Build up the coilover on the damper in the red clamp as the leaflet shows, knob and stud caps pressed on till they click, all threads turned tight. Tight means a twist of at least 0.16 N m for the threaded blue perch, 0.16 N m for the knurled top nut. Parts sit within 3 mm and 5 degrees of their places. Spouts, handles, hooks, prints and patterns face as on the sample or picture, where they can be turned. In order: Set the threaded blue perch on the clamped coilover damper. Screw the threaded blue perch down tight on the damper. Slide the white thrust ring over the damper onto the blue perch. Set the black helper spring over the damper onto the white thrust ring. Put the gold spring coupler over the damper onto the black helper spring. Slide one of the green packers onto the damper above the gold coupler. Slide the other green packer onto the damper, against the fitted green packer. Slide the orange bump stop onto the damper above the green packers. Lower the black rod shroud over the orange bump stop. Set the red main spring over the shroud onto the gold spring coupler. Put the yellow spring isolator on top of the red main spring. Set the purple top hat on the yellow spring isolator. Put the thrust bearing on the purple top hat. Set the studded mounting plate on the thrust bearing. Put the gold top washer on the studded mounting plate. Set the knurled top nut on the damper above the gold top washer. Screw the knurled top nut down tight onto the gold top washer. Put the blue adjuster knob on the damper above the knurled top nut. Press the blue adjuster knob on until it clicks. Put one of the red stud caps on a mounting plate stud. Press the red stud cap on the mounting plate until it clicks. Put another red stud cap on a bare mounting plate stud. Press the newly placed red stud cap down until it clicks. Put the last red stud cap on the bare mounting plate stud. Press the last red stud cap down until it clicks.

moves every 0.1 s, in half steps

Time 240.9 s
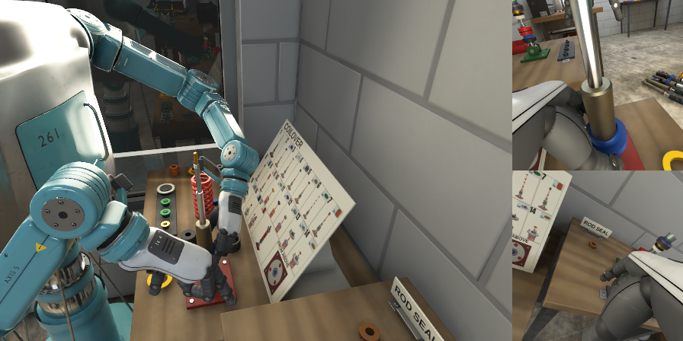C531 R476601332502599514599500484072t515488623i516605624m506544574e399601315 L473631384451585480462500593038t515490625i515418625m507457574e458570478

Lt500488499i501513499m500500498
Lt501477497i502523496m500500497
L500500500500506500500t502471495i503529494m500500497
L500500498500520500500m500500497
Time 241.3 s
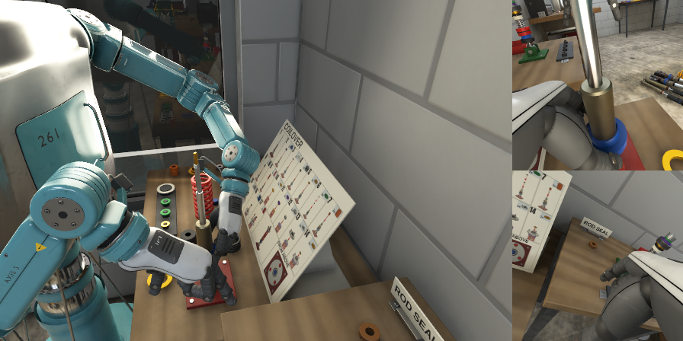C531 R476601332502599514599500484072t515488623i516605624m506544574e399601315 L473631384451585480464500593035t515488624i515420625m507456571e458570477

L502502496502538500500t502470494i503530493m500500497
L501502494502556500500m500500497
L501502494500566500500m500500497
L501502494500570500500
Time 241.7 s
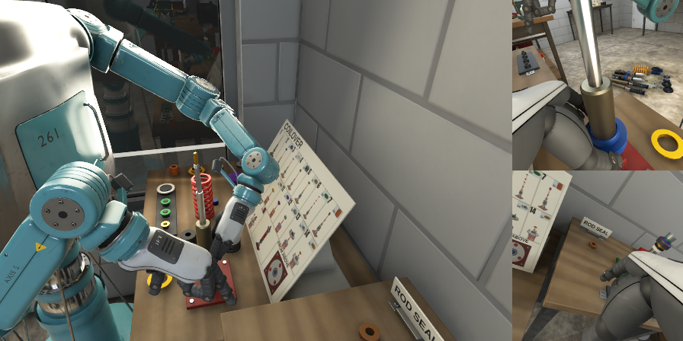C531 R476601332502599514599500484072t515488623i516605624m506544574e399601315 L473631383447585499499500600034t516487625i515420625m507456568e461571462

L499500494500566500500t501482497i502519497
L499500494500556498500t499497500i500503500m500500501
L500500496502538498500t500501500i500499500
L500500500502518500500t500501500i500499500
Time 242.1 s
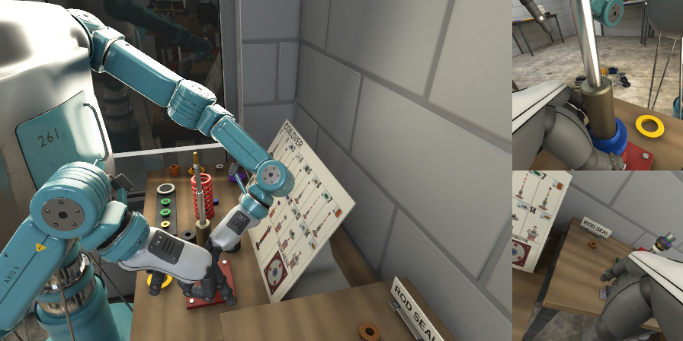C531 R476601332502599514599500484072t515488623i516605624m506544574e399601315 L473631383451585520538500593037t516489625i515418625m507456568e461567440

L500500502502500500500t500501500i500498500m500500501
L500500502500482500500t499502500i500498500
L500502504500462500500t499506500i500495500m500500502e510512585
L503502506500444500500t499504500m500500504
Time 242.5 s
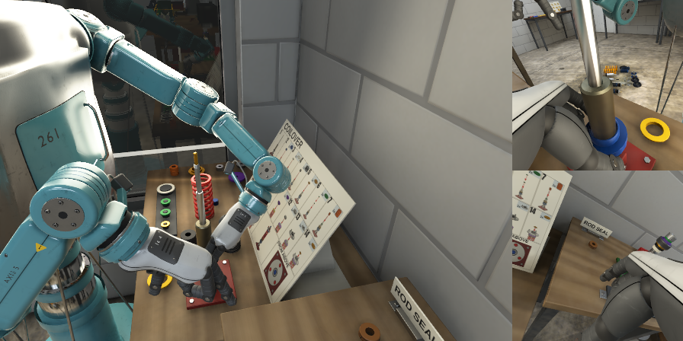C531 R476601332502599514599500484072t515488623i516605624m506544574e399601315 L473631383448585512522500597043t515493625i515414625m507457569e462568447

L501500508500434500500m500500504
L499498508500428500500i501500500m500500504
L499498508498432500500
L497498506498446500500e486498576
